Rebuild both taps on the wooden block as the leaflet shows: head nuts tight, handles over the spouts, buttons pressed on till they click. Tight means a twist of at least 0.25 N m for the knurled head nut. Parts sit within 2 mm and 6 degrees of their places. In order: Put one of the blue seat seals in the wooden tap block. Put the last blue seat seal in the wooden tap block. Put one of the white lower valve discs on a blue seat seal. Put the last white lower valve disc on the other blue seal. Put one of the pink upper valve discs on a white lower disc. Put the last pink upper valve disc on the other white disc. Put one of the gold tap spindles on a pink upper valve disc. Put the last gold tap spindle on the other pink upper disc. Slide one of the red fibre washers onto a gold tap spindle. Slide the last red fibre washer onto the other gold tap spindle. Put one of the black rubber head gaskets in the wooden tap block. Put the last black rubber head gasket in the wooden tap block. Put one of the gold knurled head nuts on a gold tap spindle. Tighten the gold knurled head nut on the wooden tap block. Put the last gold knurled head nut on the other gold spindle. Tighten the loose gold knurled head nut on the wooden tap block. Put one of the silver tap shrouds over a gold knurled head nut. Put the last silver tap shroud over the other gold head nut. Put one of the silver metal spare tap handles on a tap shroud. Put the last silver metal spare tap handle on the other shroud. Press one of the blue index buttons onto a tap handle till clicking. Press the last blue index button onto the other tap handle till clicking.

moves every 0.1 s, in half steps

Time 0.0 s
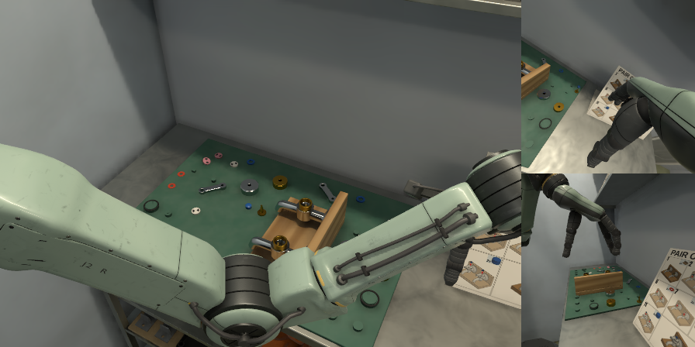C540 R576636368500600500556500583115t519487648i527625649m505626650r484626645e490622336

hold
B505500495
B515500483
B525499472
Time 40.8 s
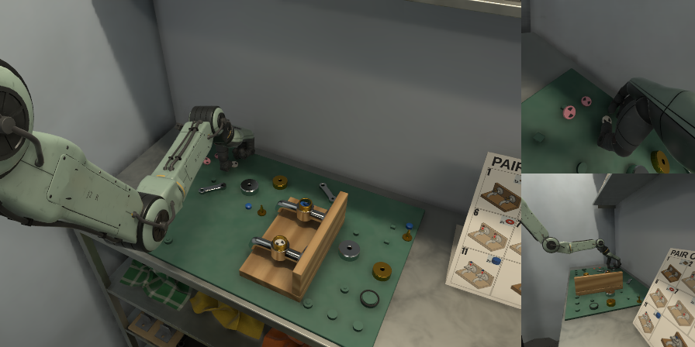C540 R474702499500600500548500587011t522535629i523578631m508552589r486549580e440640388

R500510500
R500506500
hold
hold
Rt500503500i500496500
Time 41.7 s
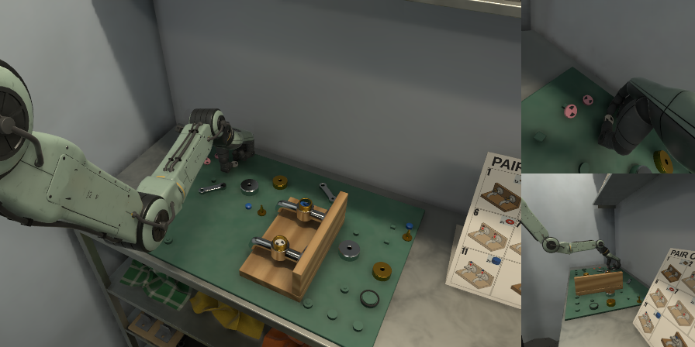C540 R474703499500600500548500587007t522537630i524574632m508552589r486549580e439640388

Rt501502498i501496497m500500497r500500497
Rt501505497i501495496m500499496
Rr500500496
Rt501507497i501494498m500500496r500500497
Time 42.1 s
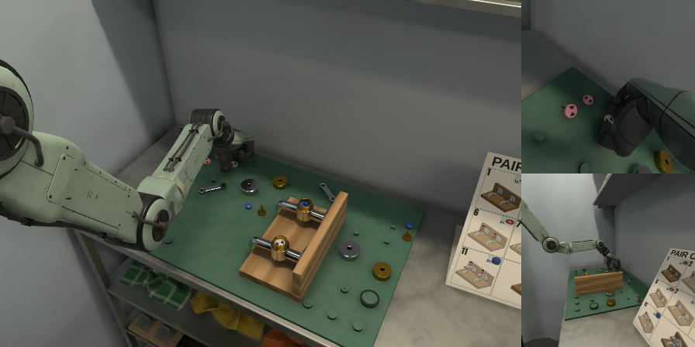C540 R473704499500600500548500587007t522536629i524573630m508552586r486549576e439640388

Rm500500496r500500497
R500498500m500500496r500500497
R500492500m500500496r500501497
R500488500
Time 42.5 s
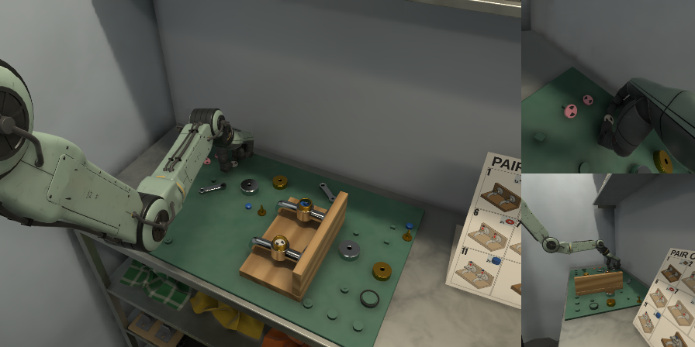C540 R473703499500600500548500587007t522537629i524573631m508552581r486549573e439640388

R500484500m500500496r500501497
R500486500
Rm500501498r500501497
hold
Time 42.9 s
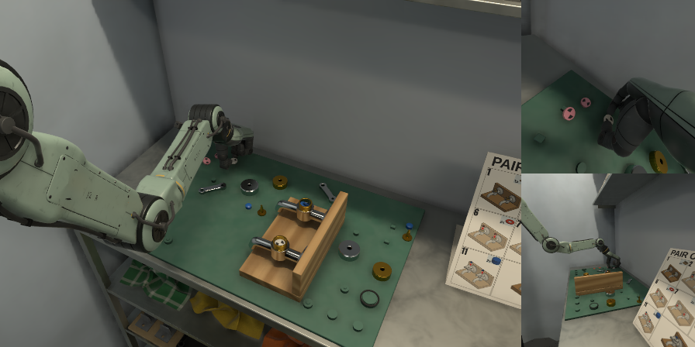C540 R473700499500600500548500587007t522537629i524573631m508552577r486550569e439640388

Rm500502499r500501498
hold
R501494498
R501486498
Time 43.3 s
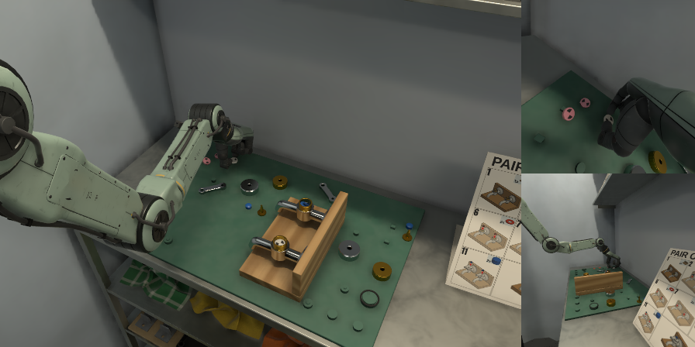C540 R474699499500600500548500587008t522537629i524573631m508554576r486551567e439640388

R504476495
R508466488
R517456477500498500500
R528452461
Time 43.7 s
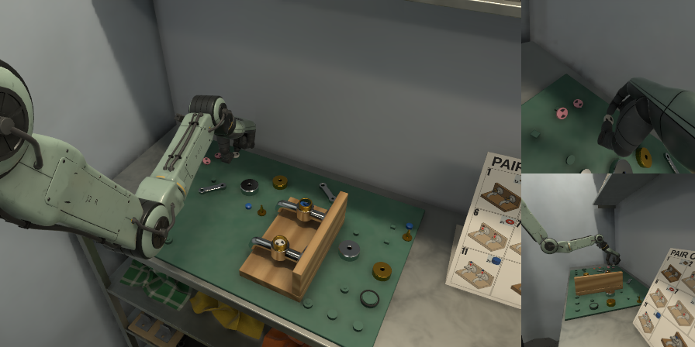C540 R476691495500600500548500588008t523537629i524573631m508554576r486551567e440641385

R540452447500498500500
R549458436
R554464430497498500500
R555472429497496500500
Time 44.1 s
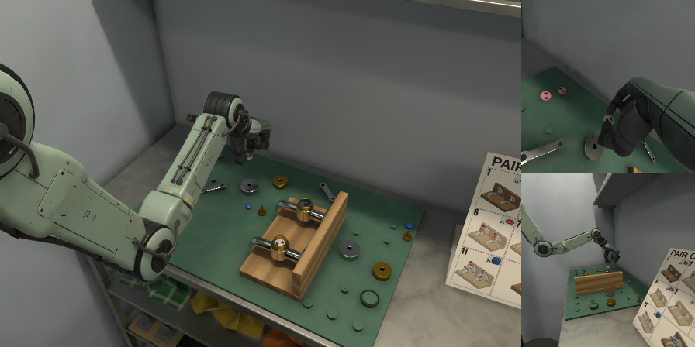C540 R487682481500600501546499589008t523537629i524573631m508554576r486551567e442644377

R556476427
R556478424497498500500
R556482424497496500500
R558486426500496500500
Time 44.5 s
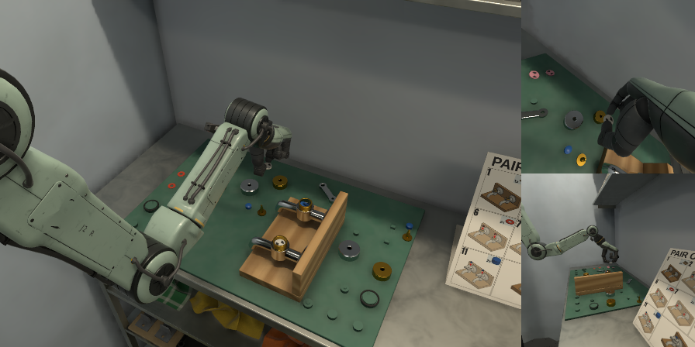C540 R499677464500600500544500590008t523537629i524573631m508554576r486551567e444647368

R558490426
R558492426497498500500
R554496427497498500500
R550502432500498500500
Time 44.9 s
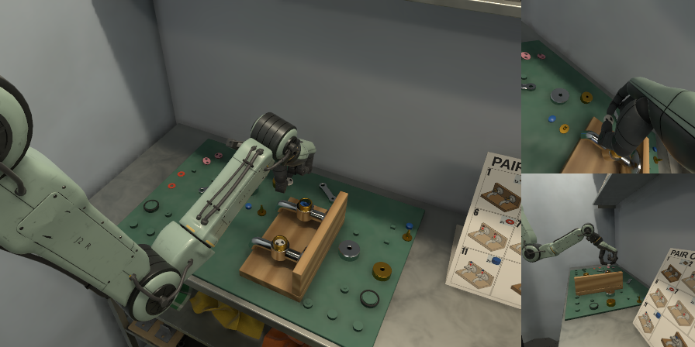C540 R512676448500600501542499591008t523537629i524573631m508554576r486551567e446648361

R543506442
R536508454
R526508467497500500500
R517508477
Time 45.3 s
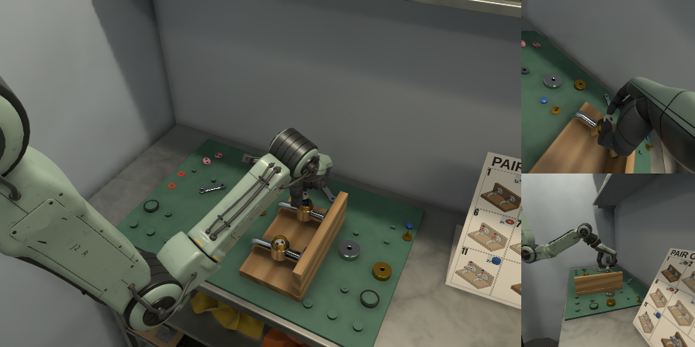C540 R518677439500600501542499591008t523537629i524573631m508554576r486551567e448649358

R509508486
R502508494
R501504498
hold
hold
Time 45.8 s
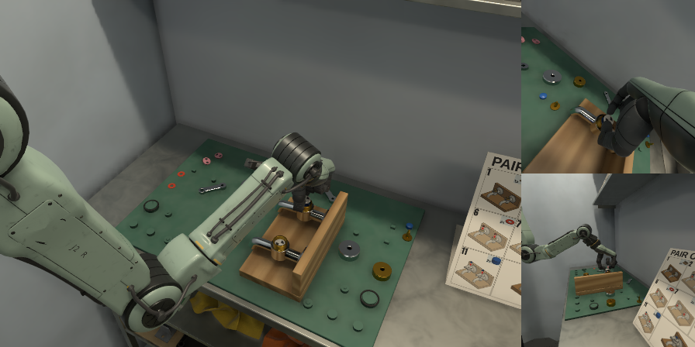C540 R520679437500600500542500591008t523537629i524573631m508554576r486551567e448649357

hold
R499504502
R499506502
R500506500
R500504500
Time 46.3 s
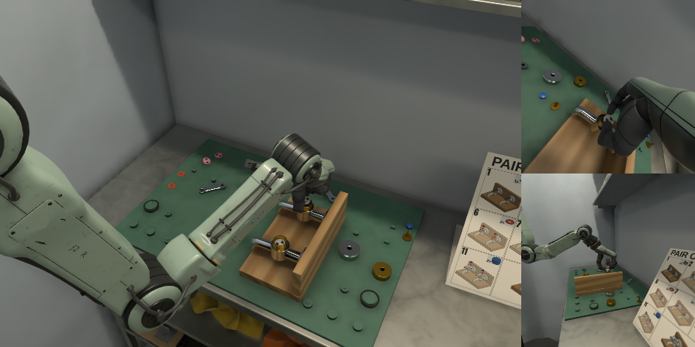C540 R520680438500600500542500591008t523537629i524573631m508554576r486551567e447649357

hold
R500502500
hold
hold
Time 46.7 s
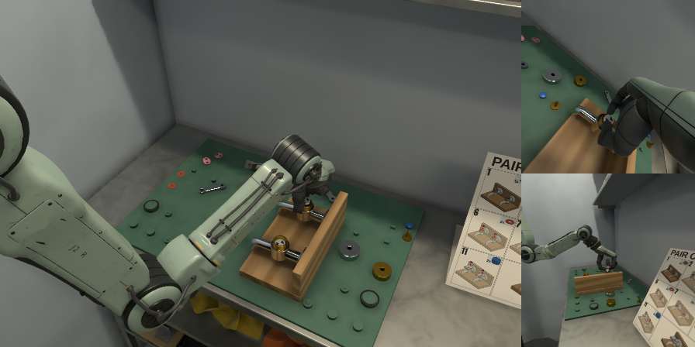C540 R520680438500600500542500591008t523537629i524573631m508554576r486551567e447649357

Rt500505498i500495497
Rt500502499i500498499
R501502498t500499500i500501500
hold
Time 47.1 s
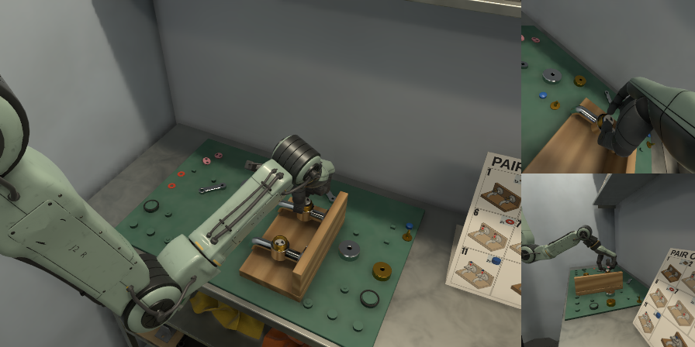C540 R520681437500600500542500591008t522536629i524573631m508554576r486551567e447649357

R498500499t500498500i500501500
Rt500498500i500504500m500499505r500498505
R500494500t500499500m500499507r500499506
R500488500t500501500m500500507r500499508
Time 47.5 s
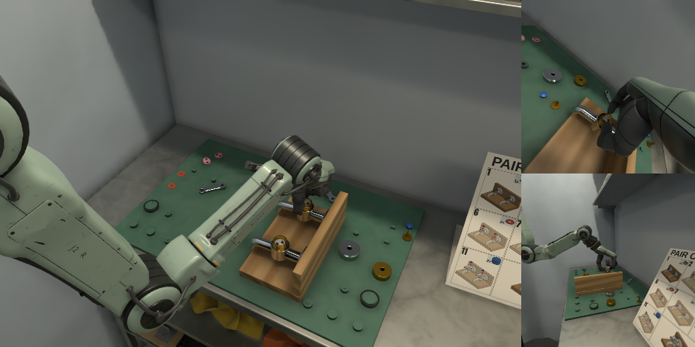C540 R520680437500600500542500591011t522534629i524577631m508553580r486550571e447649357

R500484500t500501500m500500507r500499507
R500484500i499500499m500499506r500499506
R500488500m500499505
R500496500
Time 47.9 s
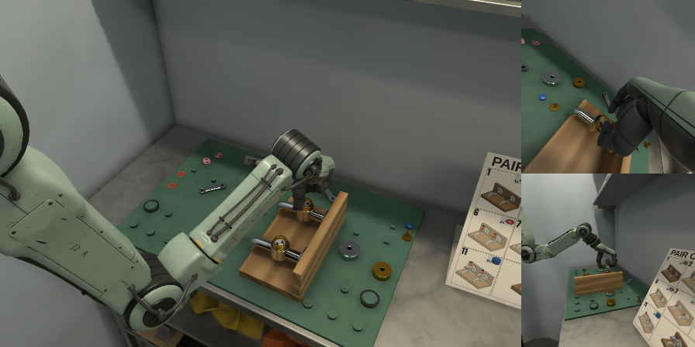C540 R520677437500600500542500591011t522535629i523577630m508552588r486549579e448649357

hold
hold
R495494506
R489490517
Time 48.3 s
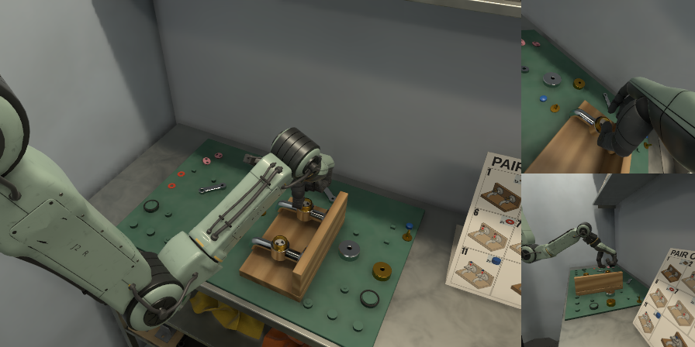C540 R519676438500600500542500591010t522535629i523577630m508552589r486549579e448649358

R477492530500498500500
R465498544500496500500
R454504558500492500500
R448508568500490500500
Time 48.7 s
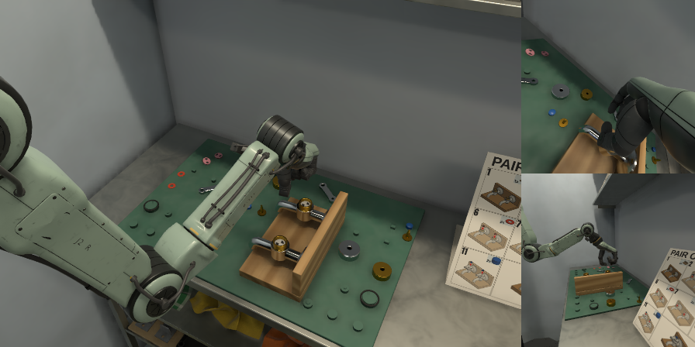C540 R510676449500600499538500593010t522535629i523577630m508552589r486549579e447648361

R442512574500490500500
R438516579502488501500
R438518579503486500500
R438518579503484500500
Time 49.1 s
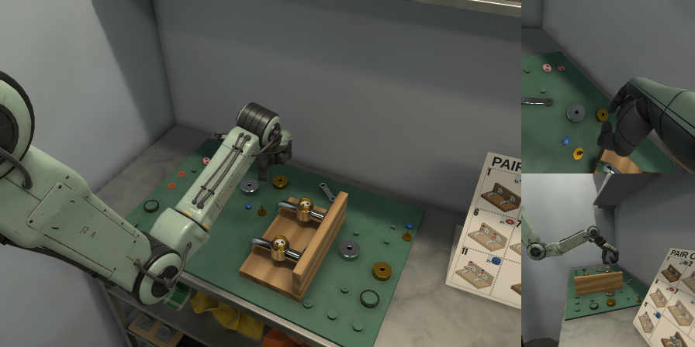C540 R497680467500600499529500596010t522535629i523577630m508552589r486549579e446647368

R438520576502484501500
R438520576502486501500
R438522579503486500500
R438524579503486500500
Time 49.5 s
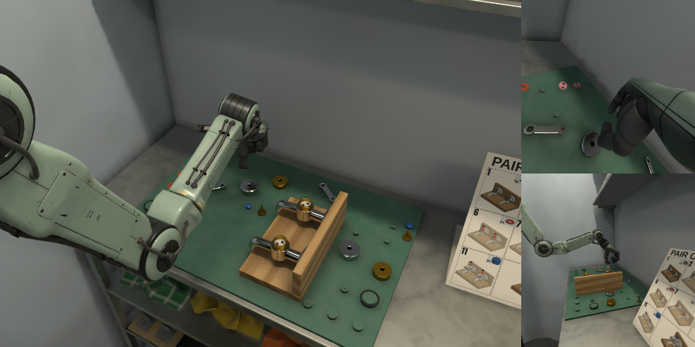C540 R483685484500600499518501598010t522535629i523577630m508552589r486549579e445644377

R438526576502486501500
R442526574502488501500
R446526570503490500500
R451524564503492500500
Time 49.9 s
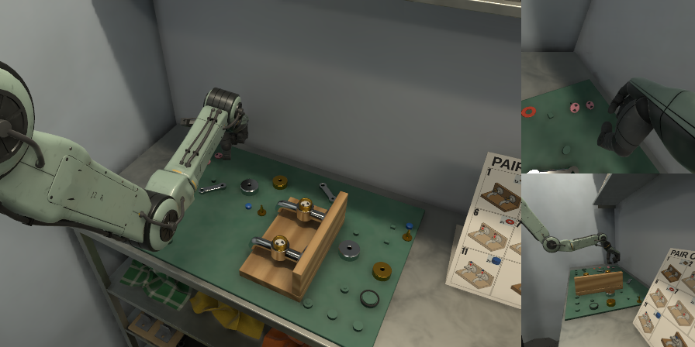C540 R470691500500600499509501600010t522535629i523577630m508552589r486549579e444639388

R460522550
R469518539503498500500
R478514529
R487510518
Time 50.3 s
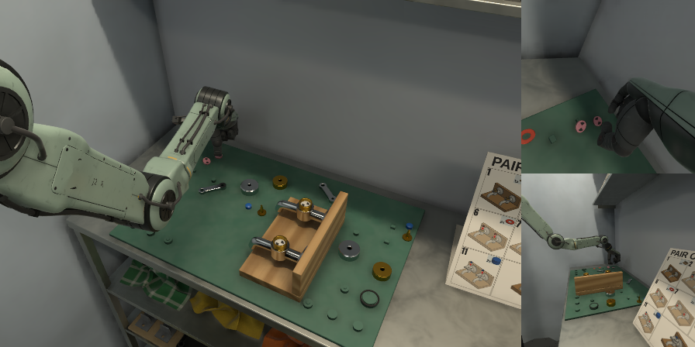C540 R464695509500600500507500600010t522535629i523577630m508552589r486549579e442635395

R494506508
hold
hold
hold
R497510500
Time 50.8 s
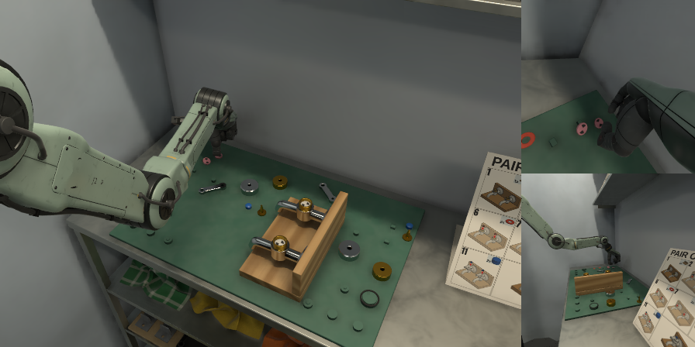C540 R463695509500600500507500600010t522535629i523577630m508552589r486549579e442634396

R493520499
R493526499
R494526500
R497522500
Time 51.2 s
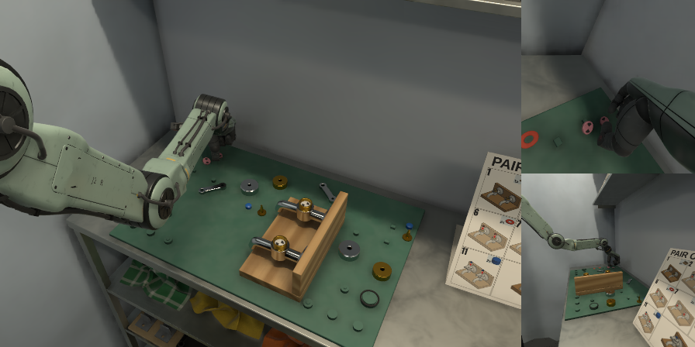C540 R462701509500600500507500600010t522535629i523577630m508552589r486549579e441634396

R500516500500500500500
R500512500
R500508500
hold
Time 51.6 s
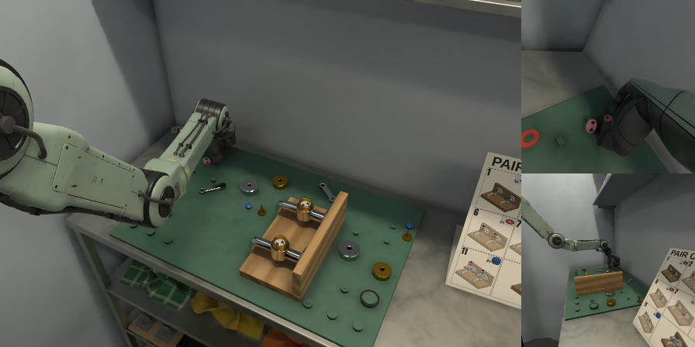C540 R462703509500600500507500600010t522535629i523577630m508552589r486549579e442634397

hold
Rt500501500i500499500
Rt500505500i501495500
hold
Ri501495500
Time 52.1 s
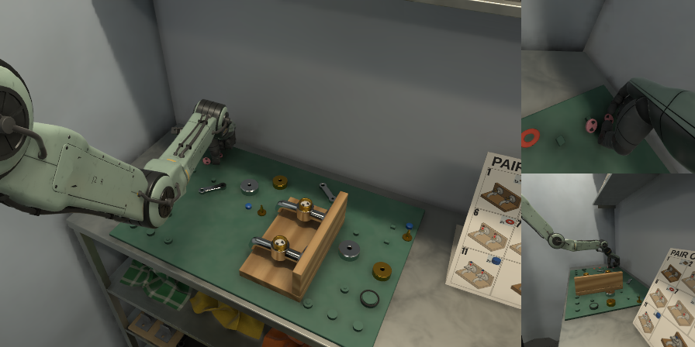C540 R462704509500600500507500600006t522538629i524575630m508552589r486549579e442634397

Rt500499499i500499499
Rt500501498i500497498m500500498r500500499
Rt501504497i501495497m500499496r500500496
Rt501505498
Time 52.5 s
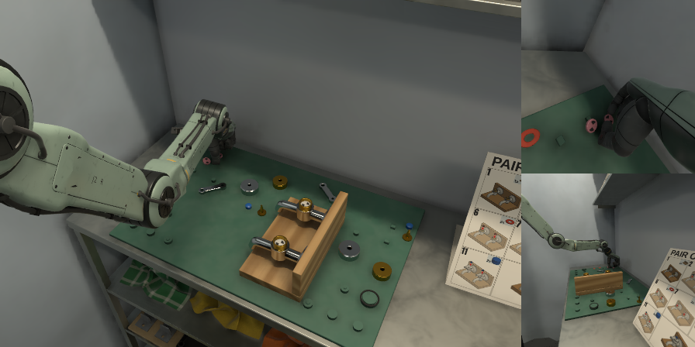C540 R462704509500600500507500600007t522537628i524574630m508552587r486549578e442634397

Rt501506498i501495498m500500496r500500497
Rm500500496r500500497
Rm500500496r500500497
R500494500m500500496r500501497
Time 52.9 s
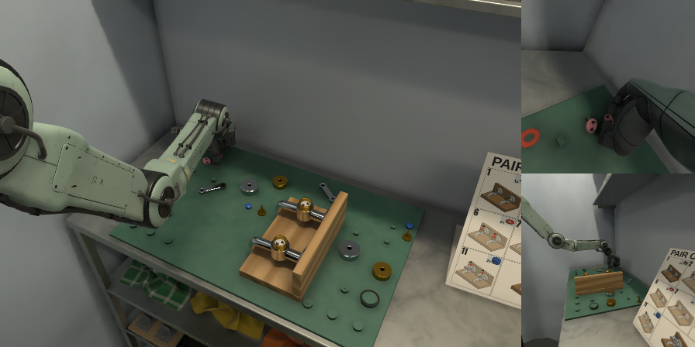C540 R462704509500600500507500600006t523537628i524574630m508552582r486549573e442634397

R500490500m500500496r500501497
R500486500
R500484500m500501497r500501497
R500490500
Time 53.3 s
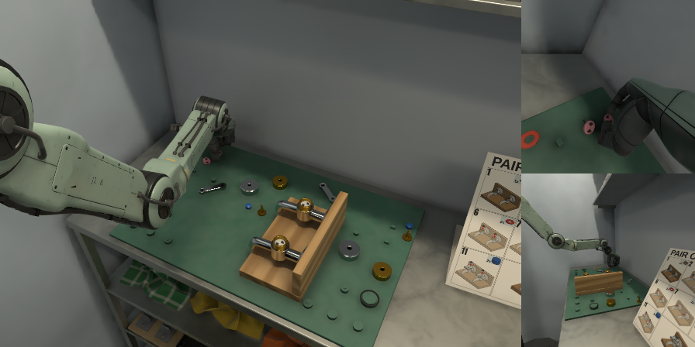C540 R462701509500600500507500600006t523537628i524574630m508552578r486550570e441634396

hold
R500500500m500502499r500501498
hold
R500498500
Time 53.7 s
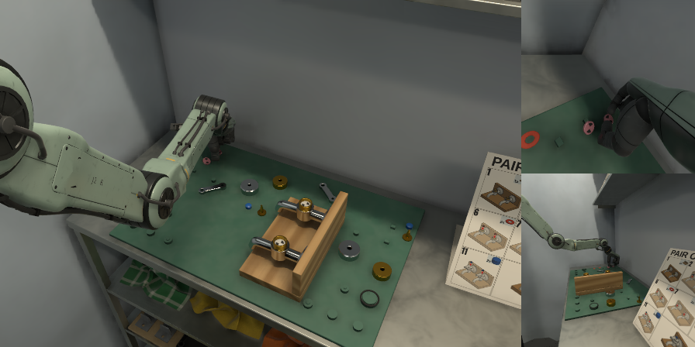C540 R462700509500600500507500600008t523537628i524574630m508554576r486552567e441634396

R501490498
R503480497500498500500
R508468491500494500500
R514460480499492502500
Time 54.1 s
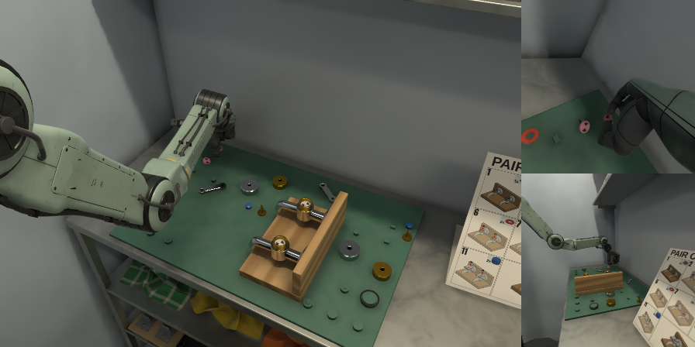C540 R463695508500600500504500600008t523537628i524574630m508554576r486552567e442635395

R527454465499486502500
R543454450500480500500
R553458437500474500500
R558464428497470500500
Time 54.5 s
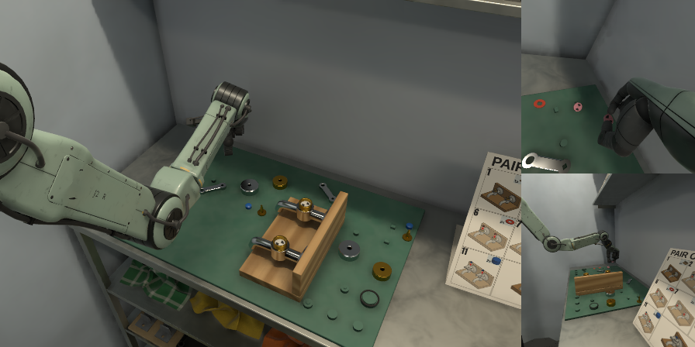C540 R472685496500600501488499599008t523537628i524574630m508554576r486552567e446638389

R560470425497466500500
R560476425499466502500
R559480427497466503500
R559482427496466502500
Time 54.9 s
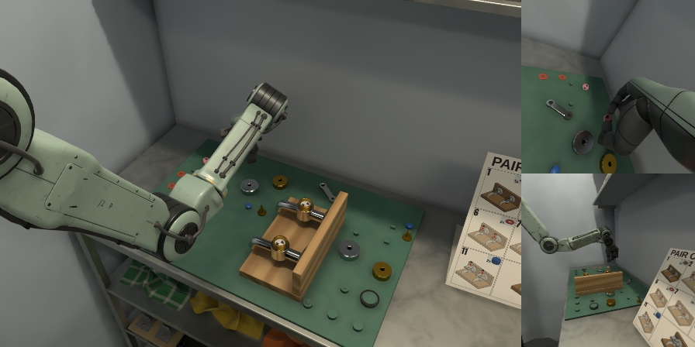C540 R485680480500600501463499593008t523537628i524574630m508554576r486552567e453639383

R562484427497464500500
R560486425497464500500
R562488424497466500500
R562492424497466500500
